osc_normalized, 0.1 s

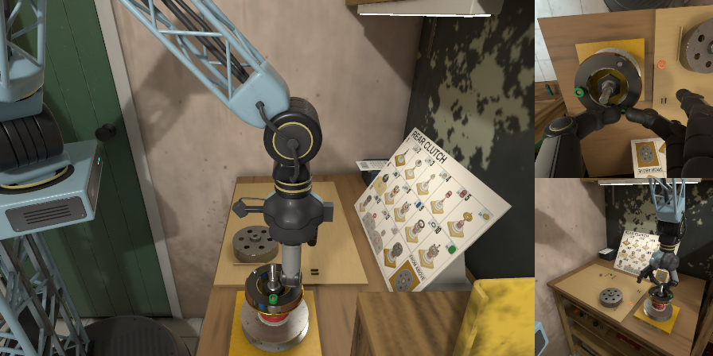R 530 -422 140, 2 2 -100, 50 86 3, 6, tips 0 -17 159, 30 94 176, 0 12 161, -30 95 177. Camera 329 -831 570, 31 83 -46, 93 -37 -4

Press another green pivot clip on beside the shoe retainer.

[0.005, -0.003, 0.007, 0.000, 0.000, 0.000, 0.93, 0.000, -0.019, 0.007, 0.000, 0.000, 0.000, 0.000, 0.025, 0.007, 0.000, 0.000, 0.000]
